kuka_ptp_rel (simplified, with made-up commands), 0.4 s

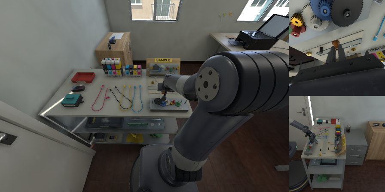R joints -2 17 108 -5 25 9, 505 9 74, 50 -2 -87, 4 100 0, 11. Torso joints 422. Base. Head 0 50. Camera 18 153 594, 64 0 -77, 0 -100 0

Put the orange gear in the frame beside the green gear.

PTP_REL {A1 8.86, A2 -8.09, A3 5.13, A4 -1.62, A5 3.36, A6 2.84}
GRIP(0.0)
